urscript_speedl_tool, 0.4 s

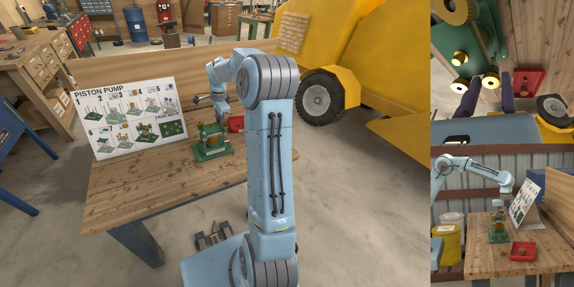R 12 421 624, 0 100 1, -35 -1 94, 37. Base. Camera 573, 0 69 73, 100 0 0

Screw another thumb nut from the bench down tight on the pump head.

speedl(in_tool([0.032, -0.015, -0.001, 0.00, 0.00, -2.09]), a=5)
rq_move(125)
set_base([0.000, 0.000, 0.000])
